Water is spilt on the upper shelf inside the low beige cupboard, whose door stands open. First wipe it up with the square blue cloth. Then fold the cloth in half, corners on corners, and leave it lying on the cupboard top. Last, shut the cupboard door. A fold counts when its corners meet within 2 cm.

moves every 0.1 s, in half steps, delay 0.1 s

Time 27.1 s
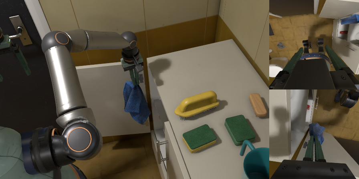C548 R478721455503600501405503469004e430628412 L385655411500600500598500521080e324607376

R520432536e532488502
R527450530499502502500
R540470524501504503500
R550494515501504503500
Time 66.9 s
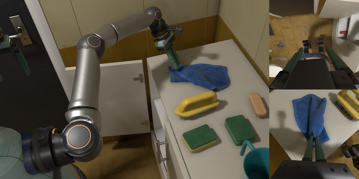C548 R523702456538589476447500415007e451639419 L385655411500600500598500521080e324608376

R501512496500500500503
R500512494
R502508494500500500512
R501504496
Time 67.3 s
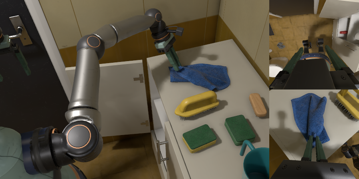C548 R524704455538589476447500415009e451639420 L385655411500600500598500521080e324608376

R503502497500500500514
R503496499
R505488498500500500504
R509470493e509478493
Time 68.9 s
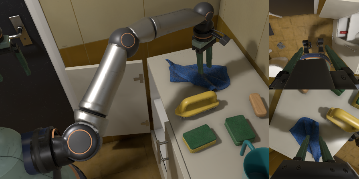C548 R548691438508599493422502438034e481627406 L385655411500600500598500521080e324608376

R530498480511514511500
R514498491505508504500
hold
hold
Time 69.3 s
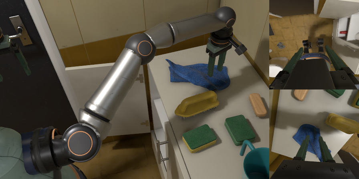C548 R554690433500600500416500446034e491628401 L385655411500600500598500521080e324608376

hold
R500512496501496496500
R498524488504492495500
R496536483507488492500e470470501
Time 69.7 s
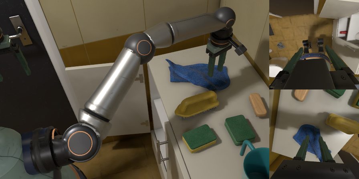C548 R554691432501600501416501446034e489627401 L385655411500600500598500521080e324608376

R495548479509484488500e470466499
R495550481507486488500
R500542489504490491500
R503538499
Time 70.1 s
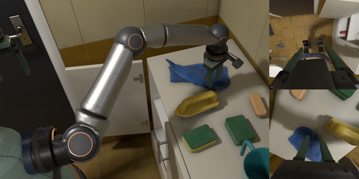C548 R553700428508599507422511438034e484621401 L385655411500600500598500521080e324607376

R505534504
R507526505
R504518501
R502508501
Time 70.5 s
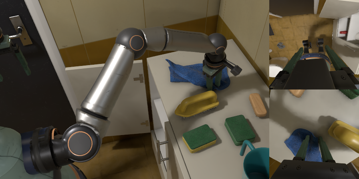C548 R554708429509599508424512436034e485624402 L385655411500600500598500521080e324607376

hold
hold
R500500500
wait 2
R500500500502500501493
hold
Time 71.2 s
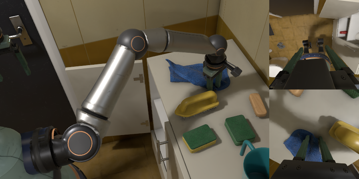C548 R555709429509599508424512436034e485625403 L385655411500600500598500521080e324607376

R502500501500500500500
hold
hold
R500500500500500500493
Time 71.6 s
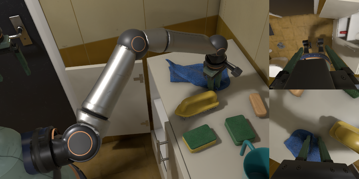C548 R555709429509599508424512436027e486625402 L385655411500600500598500521080e324607376

hold
hold
hold
R500500500500500500492
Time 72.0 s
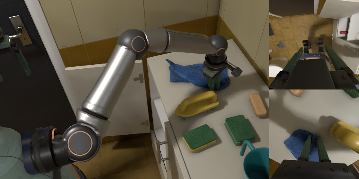C548 R555709429509599508424512436020e486625402 L385655411500600500598500521080e324607376

R502500501
hold
hold
R500500500500500500496
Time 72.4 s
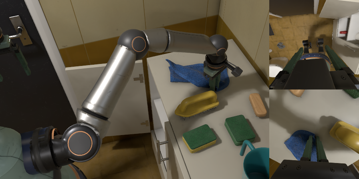C548 R555709429509599508424512436012e486625402 L385655411500600500598500521080e324607376

hold
R501502503
hold
hold
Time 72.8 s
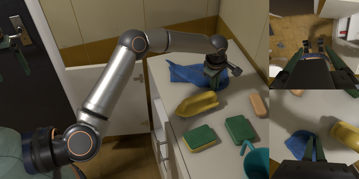C548 R555709429509599508424513436008e486625402 L385655411500600500598500521080e324607376

hold
hold
hold
hold
hold
hold
R502500501
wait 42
R502494501497496501500
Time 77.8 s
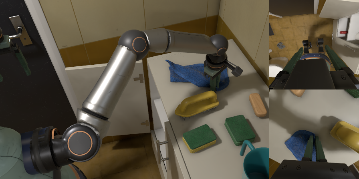C548 R555709430509599508424512436008e486626403 L385655411500600500598500521080e324607376

R504488501497492503500
R509478504493484506500
R515470506492478510500
R519468507491474507500
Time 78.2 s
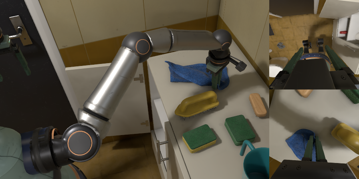C548 R556706430506600506428509431008e489627402 L385655411500600500598500521080e324607376

R520470508495472502500
R521474513500470496500
R525478514504470491500
R524482516507472488500
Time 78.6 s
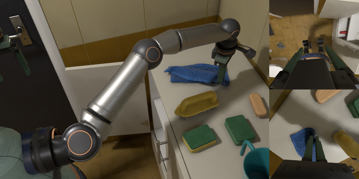C548 R561699432504600503447505415008e495632399 L385655411500600500598500521080e324607376

R523484513507476488500
R517486511506482491500
R512492507502488494500
R505498504501494496500
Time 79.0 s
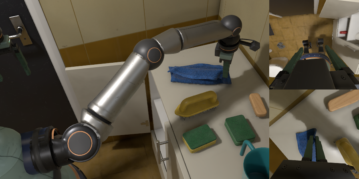C548 R566696435510599508462512408008e496631398 L385655411500600500598500521080e324607376

hold
hold
hold
hold
R506504507501494496500
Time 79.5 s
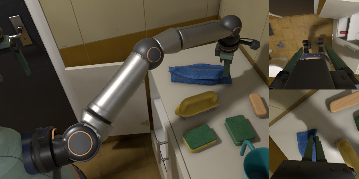C548 R566695435512599509463513408008e496630398 L385655411500600500598500521080e324607376

R512508513503486493500
R518516520505480487500
R522520526506478485500
R516524526505480487500
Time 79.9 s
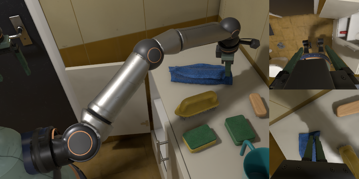C548 R569698439517598513475517405008e496631398 L385655411500600500598500521080e324607376

R510528523504484491500
R507524520500488494500
R506518513500492496500
R502510505
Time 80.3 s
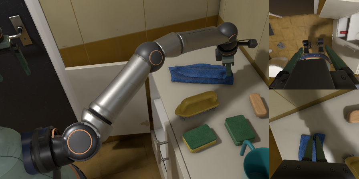C548 R571703444521596517488520403008e496635399 L385655411500600500598500521080e324607376

R499502502
hold
hold
R501498503500500500504
R500498504500500500516
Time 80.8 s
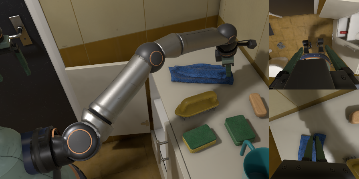C548 R571704444522596517488520403008e497636400 L385655411500600500598500521080e324607376

R500498504
R500496506500500500511
R501490513503500499500
R503486520506500496500
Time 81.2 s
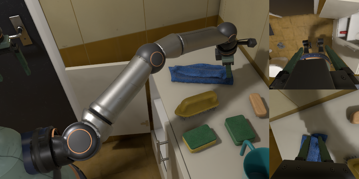C548 R571704445522596517488520403028e497637400 L385655411500600500598500521080e324607376

R500480528507502494500
R494470530508506497500
R486456520506514502500
R473446509505524509500
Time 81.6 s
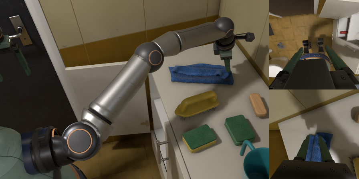C548 R571699451525594521487525404032e496636400 L385655411500600500598500521080e324607376

R460450503504530512500e477462499
R452460500503532514500
R449468499500532515500
R445470498498534516500
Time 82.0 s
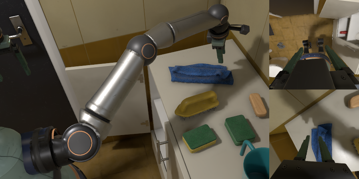C548 R564689452522595520468526409032e491628401 L385655411500600500598500521080e324608376

R442472499498534516500
R444474499500532515500
R455478499499526513500
R466484499498520510500
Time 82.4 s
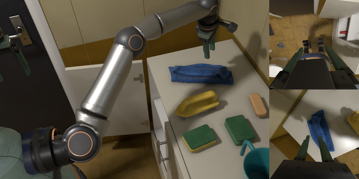C548 R552683452516598515444521420032e483623403 L385655411500600500598501521080e324608376

R483492500
hold
hold
R501502498
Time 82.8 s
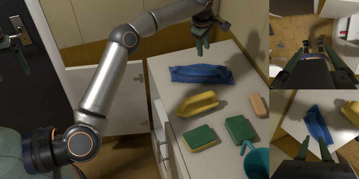C548 R546680452512598513433518428032e480621403 L385655411500600500598500521080e324608376

hold
hold
R506506496503498497500
R514512491505492493500
